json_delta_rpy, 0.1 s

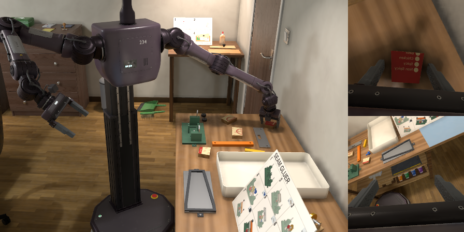R 384 -357 1149, 39 66 -64, 70 -66 -25, 110. L 263 790 803, -23 40 -89, 86 50 0, 83. Base. Camera 1542 -633 1740, -77 46 -44, 51 86 1

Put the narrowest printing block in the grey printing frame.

{"left": {"grip": 0.41}}
